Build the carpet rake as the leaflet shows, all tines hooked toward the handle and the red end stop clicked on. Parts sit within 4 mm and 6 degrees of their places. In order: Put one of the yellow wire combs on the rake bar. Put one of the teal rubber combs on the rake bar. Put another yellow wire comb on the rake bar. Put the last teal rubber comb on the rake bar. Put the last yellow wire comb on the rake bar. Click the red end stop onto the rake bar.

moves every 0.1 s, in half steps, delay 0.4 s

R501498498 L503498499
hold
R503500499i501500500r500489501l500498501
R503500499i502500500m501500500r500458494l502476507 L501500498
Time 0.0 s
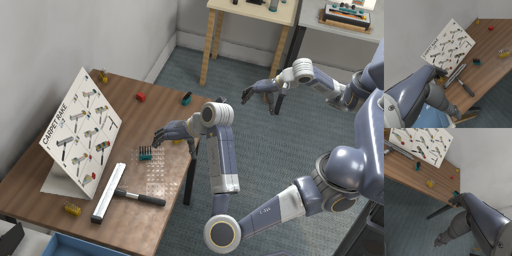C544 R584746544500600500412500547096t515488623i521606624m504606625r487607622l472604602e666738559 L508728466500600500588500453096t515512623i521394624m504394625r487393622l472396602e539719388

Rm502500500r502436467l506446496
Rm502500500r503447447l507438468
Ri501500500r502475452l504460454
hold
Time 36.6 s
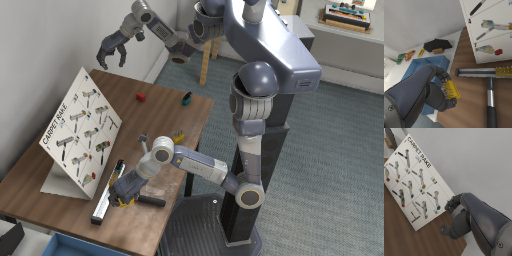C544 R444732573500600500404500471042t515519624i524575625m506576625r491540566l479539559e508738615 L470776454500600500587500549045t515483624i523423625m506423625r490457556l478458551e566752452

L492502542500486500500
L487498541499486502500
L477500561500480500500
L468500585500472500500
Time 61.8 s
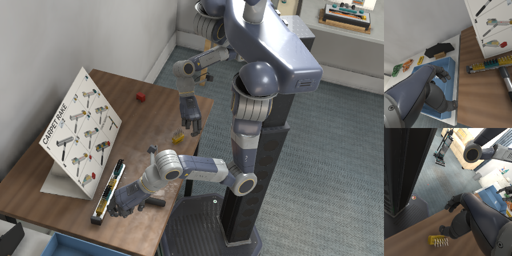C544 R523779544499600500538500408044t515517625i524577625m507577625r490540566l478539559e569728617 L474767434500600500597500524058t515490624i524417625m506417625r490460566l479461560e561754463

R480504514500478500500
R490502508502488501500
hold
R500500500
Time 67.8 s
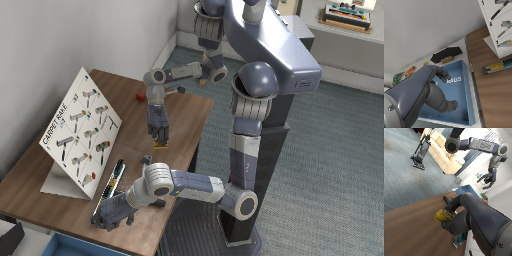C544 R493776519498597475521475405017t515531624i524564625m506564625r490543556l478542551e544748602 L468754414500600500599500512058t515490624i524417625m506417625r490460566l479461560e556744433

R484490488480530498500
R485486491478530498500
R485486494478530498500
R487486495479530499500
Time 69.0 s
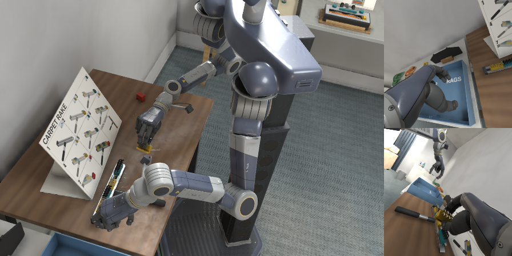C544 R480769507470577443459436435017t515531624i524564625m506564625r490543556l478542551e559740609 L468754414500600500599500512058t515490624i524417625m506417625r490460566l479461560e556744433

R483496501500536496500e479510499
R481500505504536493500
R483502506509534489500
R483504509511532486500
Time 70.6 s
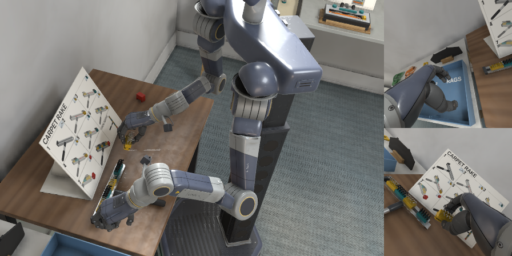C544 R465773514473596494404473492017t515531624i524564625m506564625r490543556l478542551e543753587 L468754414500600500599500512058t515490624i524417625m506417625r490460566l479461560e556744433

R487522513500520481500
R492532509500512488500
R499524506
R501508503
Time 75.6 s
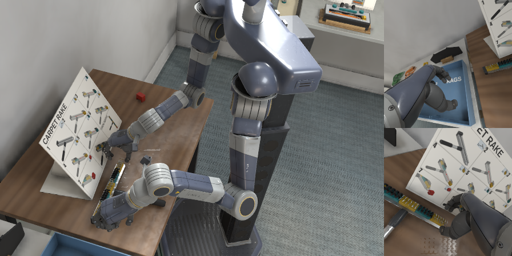C544 R457783504500600500402500522049t515515625i524579625m507579625r490541565l479539559e521754565 L468754414500600500599500512051t515487625i524421625m506420626r490460566l479461560e556744433

R512508605500512500500 Lt500496500i500504500m500505500
R512508605500512500500 Lt500496500i500504500m500505500
R512508605502512501500 Lt500495500i500504500m500505500
R512508605502512501500 Lt500495500i500504500m500505500
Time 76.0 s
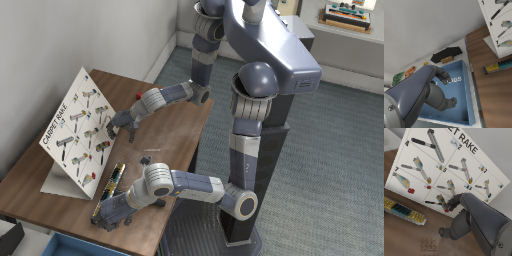C544 R459775524500600500405500530054t515512625i524581625m507581625r490540566l479539560e531755574 L468754414500600500599500512041t515482625i524427625m506426625r490460566l479461560e556744433

R512508605500514500500 Lt500495500i500504500m500505500
R512508605500514500500 Lt500495500i500504500m500505500
R512508605500512500500 Lt500495500i500504500m500505500
R512508605500512500500e549482508 Lt500495500i500504500m500506500
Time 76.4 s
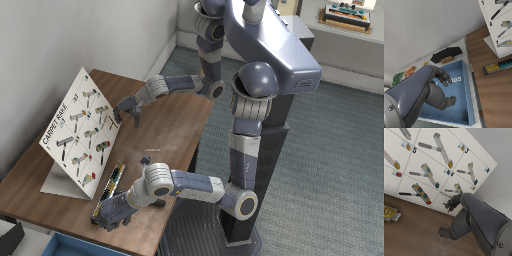C544 R461776544500600500407500537054t515512625i524581625m507581625r490540566l479539560e543754581 L468754414500600500599500512032t515478625i524431625m506432625r490460566l479461560e556744433

R513508603502512501500 Lt500495500i500504500m500506500
R513506603502512501500 Lt500495500i500504500m500506500
R512506605500512500500 Lt500495500i500504501m500506500
R512508605500514500500 Lt500495500i500504500m500506500
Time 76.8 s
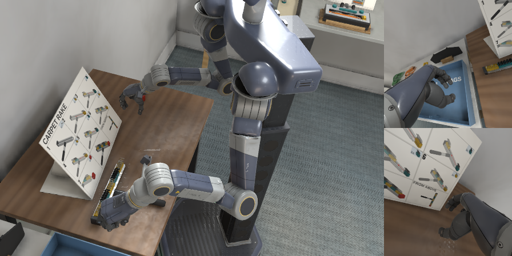C544 R464778569500600499412501547054t515512625i524581625m507581625r490540566l479539560e559749585 L468754414500600500599500512019t515471625i524436625m506439626r490460566l479461560e556744433

R513508603500514500500 Lt500495500i500505500
R511506591502510501500 Lt500495500i500507500
R507504570502508501500 Lt500495500
R506504545 Li499503499m500501499
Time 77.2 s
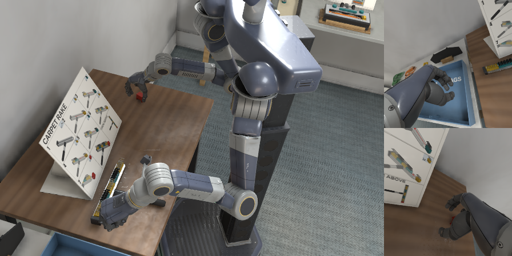C544 R466780589500600499416501554054t515512625i524581625m507581625r490540566l479539560e564747583 L468754414500600500599500512009t515466625i524440625m506445626r490460566l479461560e556744433

R504502521500502500500 Lt500494498i499503498m500503498l500500499
R502500508 Lt500489496i498505498m500505497r500500497l500500498
Lt501485494i498507497m499507496l501500497
Lt500494498i499503499m500503499r500500497l501499497
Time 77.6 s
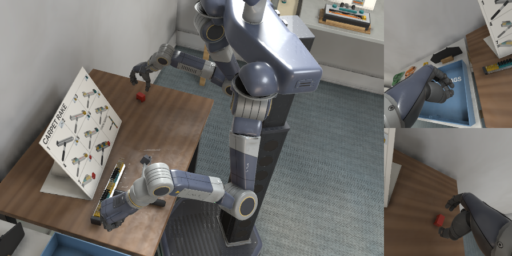C544 R468781609500600500421500561054t515512625i524581625m507581625r490540566l479539560e564747579 L468754414500600500599500512000t516460625i524448626m506449626r490460566l479461560e556744433

Lt500497499i500501499m500501499r500500497
Li500501500m500501500r500500497l500500498
Lt500497499r500499498l500499498
hold
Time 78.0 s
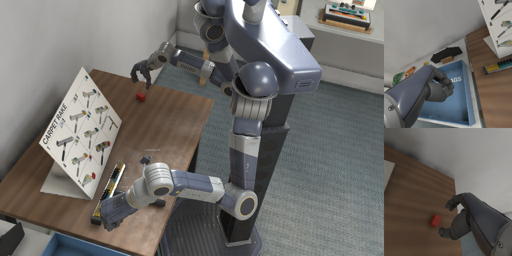C544 R468782611500600500421500561054t515512625i524581625m507581625r490540566l479539560e563748579 L468754414500600500599500512000t515457624i523449625m506450624r490460563l479461557e556744433

Lr500498499
hold
hold
Lr499500500l500500501
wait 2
R502528501500498500500
R499558502500496500500
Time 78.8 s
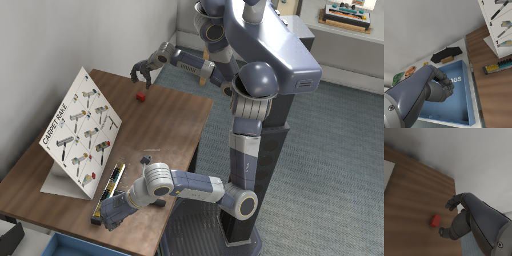C544 R468782611500600500421500561054t515512625i524581625m507581625r490540566l479539560e563748579 L468754414500600500599500512000t515458624i524448625m506450625r490459560l479459555e556744433

R501572503502496501500e514492511
R502572501t500504500i500496500m500496500e510494511
R502562501500498500500t500512500i500488500m500488500e504498505
R502546501i500488500
R500524500t500512500i500488500m500488500
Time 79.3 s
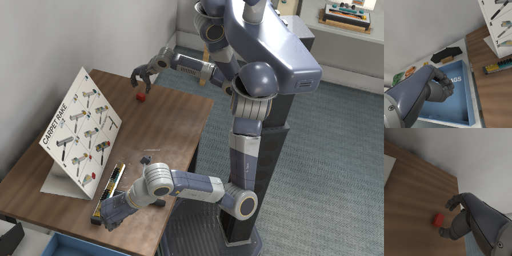C544 R467790611500600500420500560054t515512625i524581625m507581625r490540566l479539560e565747579 L468754414500600500599500512000t515458624i524448625m506450625r490459560l478459555e556744433

Rt501502500i500498500m500499500
Rt502513497i499495499m499496498r500500498l500501498
R503502502t503524492i499491497m499491496r500500497l501500497
Rt503529490i498487496m499487495
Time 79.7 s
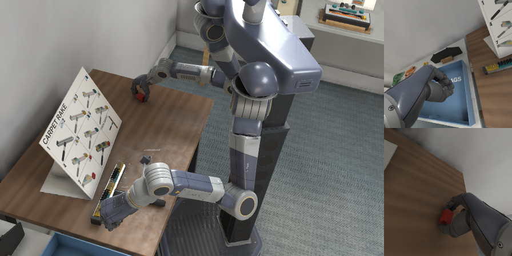C544 R467802611500600500419500559033t514522625i524570626m507570625r490540566l479539560e566746580 L468754414500600500599500512000t515458624i524448625m506450625r490459560l478459555e556744433

Ri499486496r500500497l501501497
Rt502528491i498483496m499485495r500500497l501500497
hold
R502494501r500500497l500500498 L500502504
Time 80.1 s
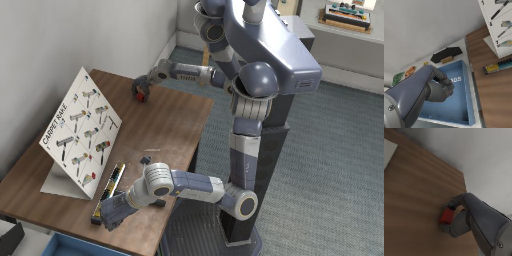C544 R468802611500600500419500559031t515524624i524570625m506570625r490540564l479539557e566746580 L468754414500600500599500512000t515458624i524448625m506450625r490459560l478459555e556744433

R502468501 L488516516500506504500
R502436501 L476532532500512512500
R500412500i499484495r499501498l500501498 L466546545500516516500
R501402494 L460554551499518518500
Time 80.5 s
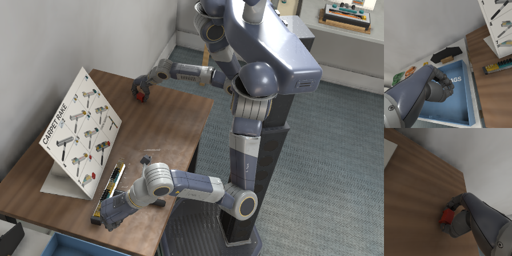C544 R468802611500600500419500559030t515524624i523570626m506569625r491540561l480539554e566746580 L468754414500600500599500512000t515458624i524448625m506450625r490459560l478459555e556744433

R499408471500494500500 L458558554498520520500
R496426444500488500500m500486495r500501499l500501499 L457558556499520521500
R494460420500482500500 L457558553502520520500
R493488403500478500500 L459554550503520518500
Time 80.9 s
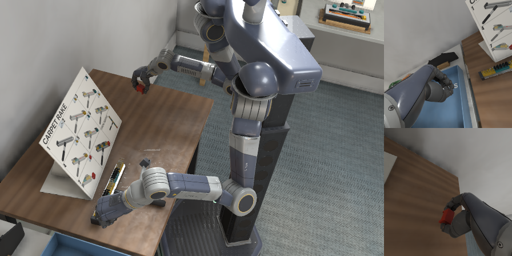C544 R468787611500600500419500559030t515524624i523569626m506569625r490540558l479540553e566747580 L461762422491600501600509503000t515458624i524448625m506450625r490459560l478459555e557748439

R493504395498478499500r500501499 L468544542502516515500
R494508394498478499500 L477532531500510512500
R493508395500478500500e482502526 L488518516500506507500
R494508396499478502500e473506521 L497504505501502503500
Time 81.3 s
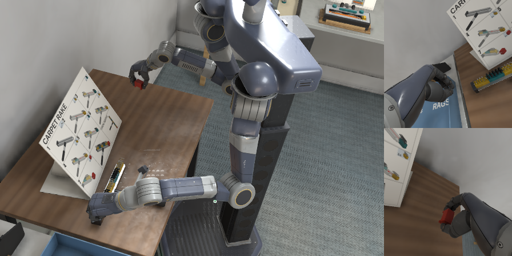C544 R466775597500600501414500550030t514524624i524569625m506569625r490541557l478541551e564747581 L451775433478597503597523488000t515458624i524448625m506450625r490459560l478459555e557752448

R493508395497476501500
R493508395498476499500 L503498499
R493508395500478500500
R493508395500478500500
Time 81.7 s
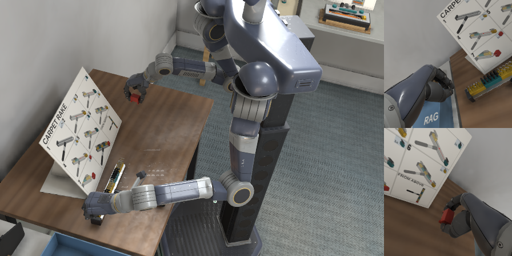C544 R464776572500600501406500534030t514524624i524569625m506569625r490542556l478541551e561747588 L446781439471596506594530481000t515458624i524448625m506450625r490459560l478459555e557752451

R494508396500478500500
R493506398499478502500
R493506398497478501500
R494506401498478499500
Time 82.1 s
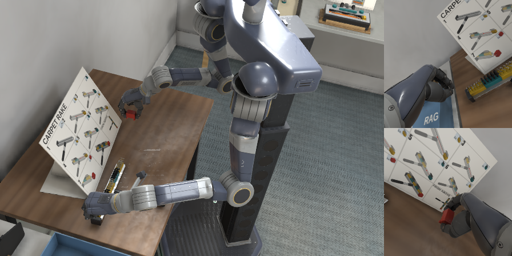C544 R463778551500600501402500519030t514524624i524569625m506569625r490542556l478541551e554750587 L446781438471596506594529481000t515458624i524448625m506450625r490459560l478459555e557752451

R494506420498482499500
R496504444499488502500
R500502469499492502500
R503500488
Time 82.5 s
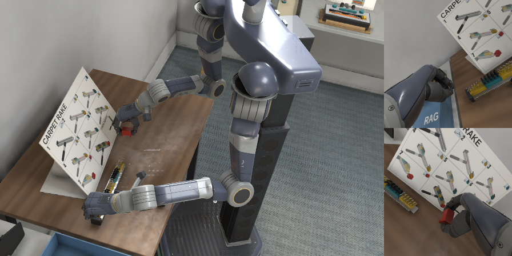C544 R461780529500600500400500502030t514524624i524569625m506569625r490542556l478541551e542754582 L446781438471596506594529481000t515458624i524448625m506450625r490459560l478459555e557752451

R501498498
R500498500
hold
hold
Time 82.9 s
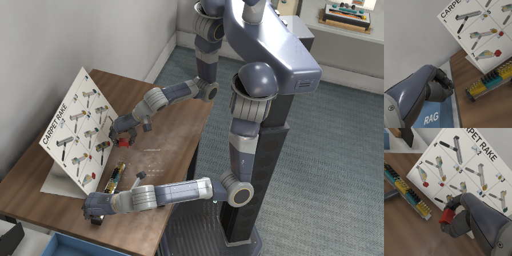C544 R460781518500600500400500494030t514524624i524569625m506569625r490542556l478541551e535755577 L446781438471596506594529481000t515458624i524448625m506450625r490459560l478459555e557752451

hold
R500522504 L500530500e502498497
R497546505500498500500 L499560497e503500499
R495560504 L500570496e501502503
R495562501498498499500 L500566500e498500503
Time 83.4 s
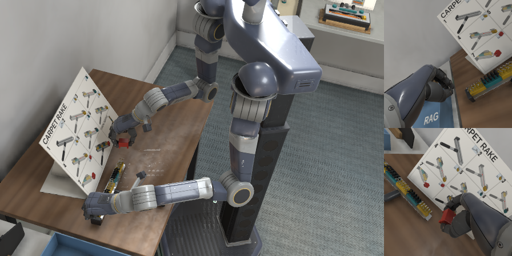C544 R460781517500600500400500494030t514524624i524569625m506569625r490542556l478541551e534755577 L446781438471596506594529481000t515458624i524448625m506450625r490459560l478459555e557752451

R497560501 L502560501e497500501
R499554497 L502550501
R499538490 L502528501
R499522486
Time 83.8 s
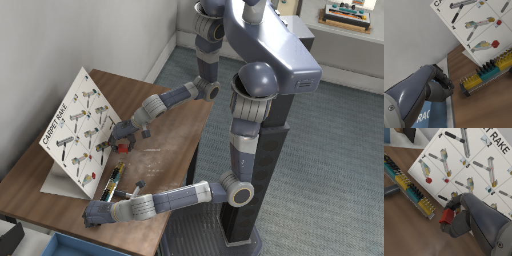C544 R459791518500600500400500493030t514524624i524569625m506569625r490542556l478541551e536755578 L445793438471596506594529481000t515458624i524448625m506450625r490459560l478459555e557752451

R501510491
hold
R504498500
R507498500500502500500
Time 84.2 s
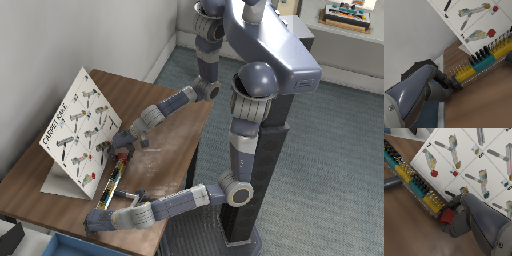C544 R458801516500600500400500492030t514524624i524569625m506569625r490542556l478541551e537755578 L445802438471596506594529481000t515458624i524448625m506450625r490459560l478459555e557752451

R508498498500514500500
R507498497500526500500
R505498496500534500500
R505498496500532500500
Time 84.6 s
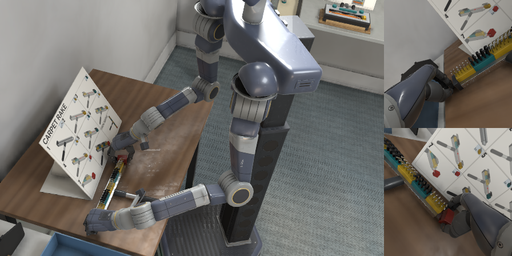C544 R458802515500600500400500493030t514524624i524569625m506569625r490542556l478541551e536755578 L445802438471596506594529481000t515458624i524448625m506450625r490459560l478459555e557752451

R501500494500520500500
R499500490
R498498487
R500498488
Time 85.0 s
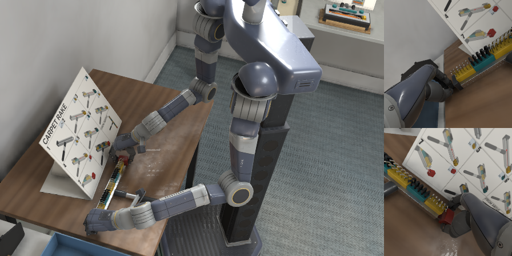C544 R460802514500600499401500515030t514524624i524569625m506569625r490542556l478541551e532755575 L445802438471596506594529481000t515458624i524448625m506450625r490459560l478459555e557752451

R500500493
hold
hold
R502498501
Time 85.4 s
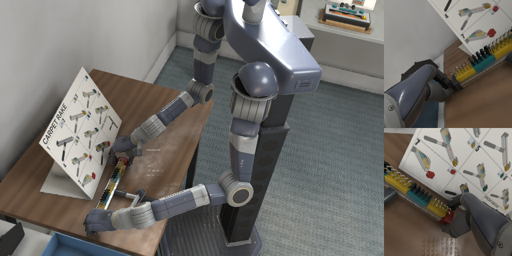C544 R459802512500600500402500518030t514524624i524569625m506569625r490542556l478541551e530755573 L445802438471596506594529481000t515458624i524448625m506450625r490459560l478459555e557752451

hold
R500500496 L502498508
R499500490 L505498515
R498500487 L505500519
R499500483 L506500525
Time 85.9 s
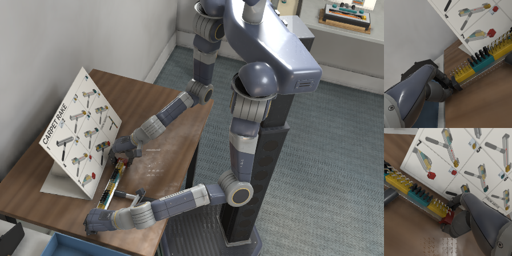C544 R459802511500600500402500518030t514524624i524569625m506569625r490542556l478541551e530755573 L445802438471596506594529481000t515458624i524448625m506450625r490459560l478459555e557752451

R498498480 L506500529
R499498478t508529491i498485496r499501499 L504500533
Rt508530490i499486496 L504502533
L504502528
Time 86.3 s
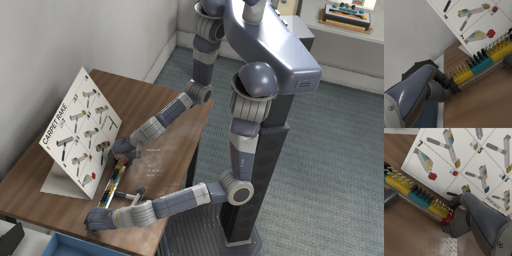C544 R459802510500600500402500519030t511524624i523568625m506569625r490542556l478541551e528755572 L446802439471595505594530482000t515458624i523449625m506450625r490459560l478459555e558753453

R501498494 L501502517
R503498502 L498502508
R504498509 L498502499t500496499
R504498512 L498500492
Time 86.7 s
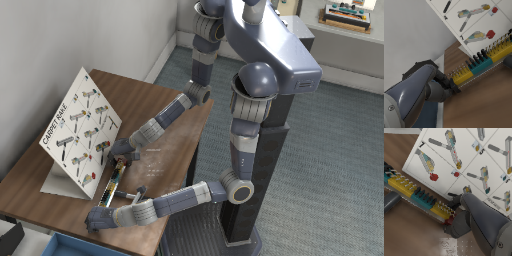C544 R458802509501600501402500519030t507524624i523569625m505569625r490543556l478541551e527755570 L446801439470595505594530483000t515459624i522450625m506450625r490459560l478459555e558753455

R504498516t506529490 L499498490
R504498516
R503498514 L503498499t500496499
R503498511
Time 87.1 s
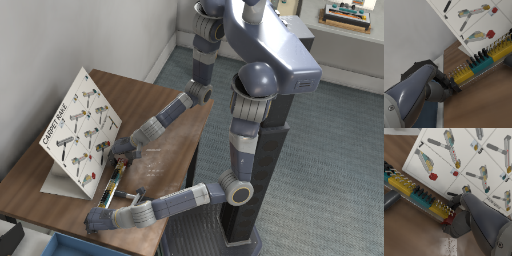C544 R459802510500600499402500518030t510524624i524569625m506569625r489543556l478541551e529755572 L446802439471596506594529482000t515458624i523449625m506450625r490459560l478459555e557753452

hold
hold
Rt504529491
hold
